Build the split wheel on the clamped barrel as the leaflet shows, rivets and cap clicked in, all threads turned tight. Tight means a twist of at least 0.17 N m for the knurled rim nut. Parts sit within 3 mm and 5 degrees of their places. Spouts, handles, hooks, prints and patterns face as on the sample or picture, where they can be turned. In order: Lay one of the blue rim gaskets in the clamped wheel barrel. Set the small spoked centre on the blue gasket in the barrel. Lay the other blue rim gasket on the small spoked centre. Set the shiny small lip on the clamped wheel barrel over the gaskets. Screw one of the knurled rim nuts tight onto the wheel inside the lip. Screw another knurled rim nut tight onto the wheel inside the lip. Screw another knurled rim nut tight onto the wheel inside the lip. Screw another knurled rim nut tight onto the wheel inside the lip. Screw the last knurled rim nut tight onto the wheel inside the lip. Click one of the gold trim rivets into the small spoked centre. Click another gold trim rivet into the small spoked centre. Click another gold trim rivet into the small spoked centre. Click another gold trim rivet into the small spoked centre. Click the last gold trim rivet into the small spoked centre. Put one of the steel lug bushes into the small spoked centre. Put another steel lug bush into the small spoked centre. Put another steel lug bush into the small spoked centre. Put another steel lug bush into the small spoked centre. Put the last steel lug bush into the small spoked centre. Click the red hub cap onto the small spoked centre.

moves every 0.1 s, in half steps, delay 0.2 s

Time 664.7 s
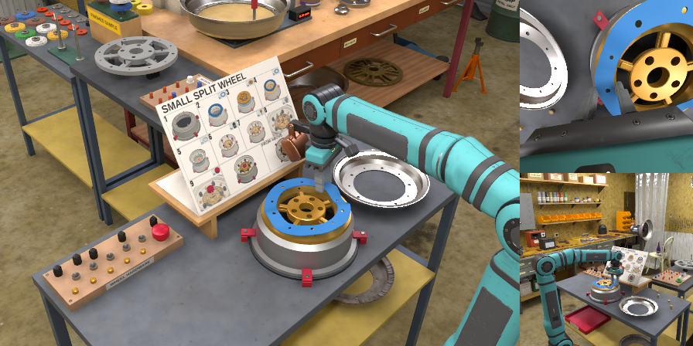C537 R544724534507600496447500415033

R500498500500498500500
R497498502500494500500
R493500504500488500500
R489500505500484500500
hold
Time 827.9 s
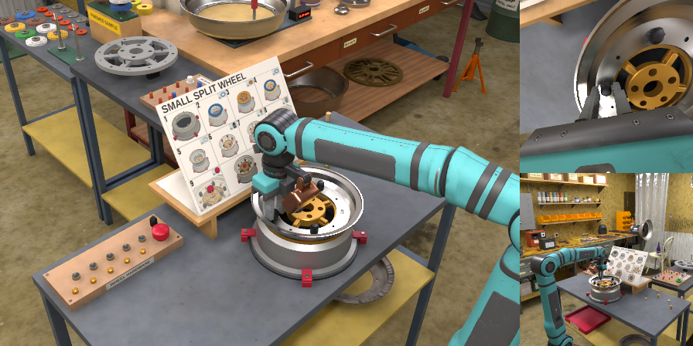C537 R513723505500600500574500568025

hold
hold
R501498499500508500500
R501498499499546501500
R501498499499590501500
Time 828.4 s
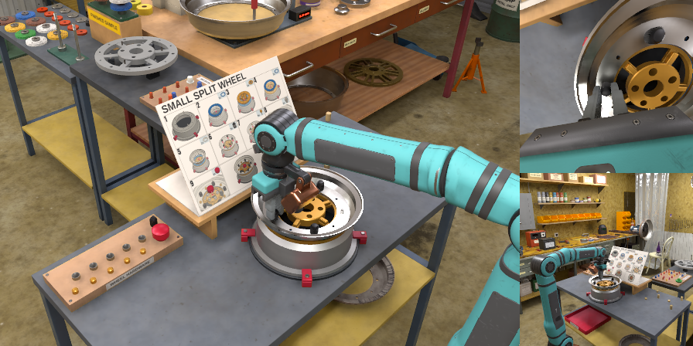C537 R513723505500600500574500567018

R501498498499628502500
R503498499500644500500
R503498499499648502500
R502498500500650502500
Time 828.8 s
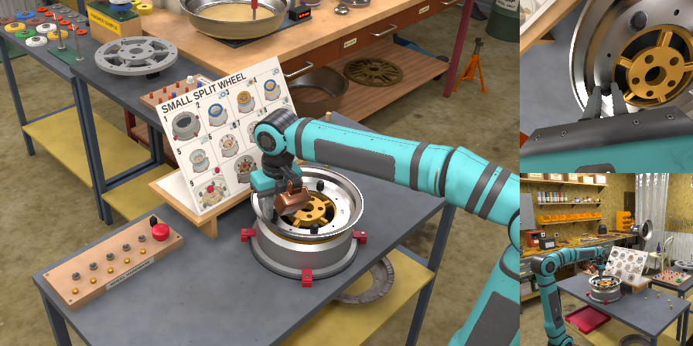C537 R513723505500600500594500535018

R502498500500650502500
R502498499500650500500
R502498499500650500500
R503498500501650502500
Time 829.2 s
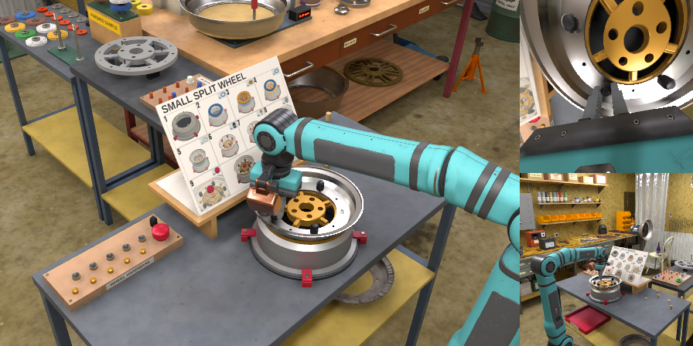C537 R513723505500600500584500445018

R503498500502650501500
R503498499500650500500
R502498499500650500500
R504498498500650500500
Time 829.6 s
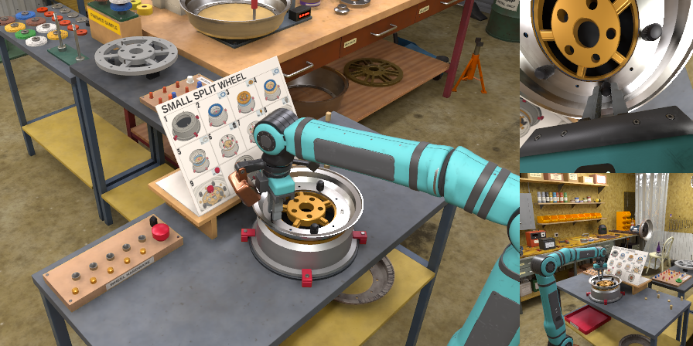C537 R513723505500600500525500403018

R504498497500650500500
R504498499500644500500
R503498498500618500500
R503498497500588500500
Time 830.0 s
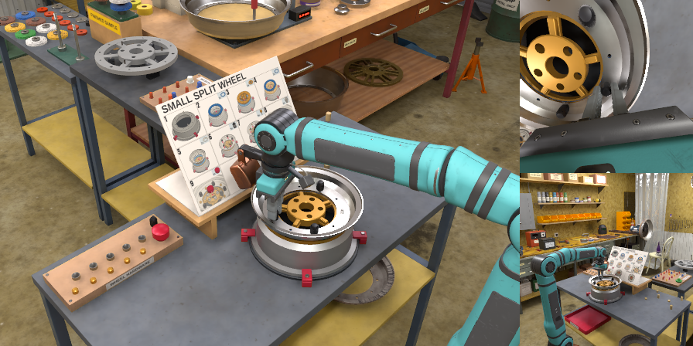C537 R513723505500600500437500422018

R504498498500564500500
R504498497500554500500
R503498497500550500500
R503498499500552500500
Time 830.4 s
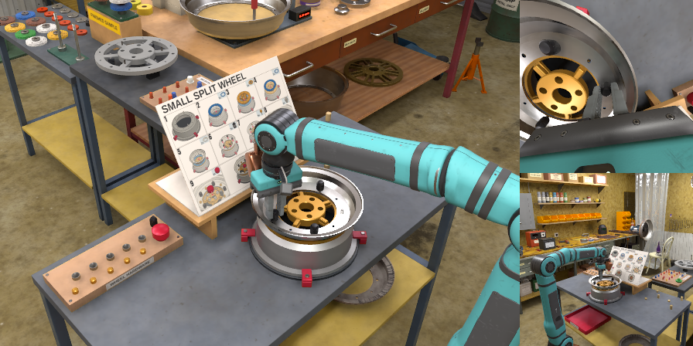C537 R513723505500600500407500463018

R502498499500576500500
R502500498500606500500
R502500498500632500500
R502500498500646500500
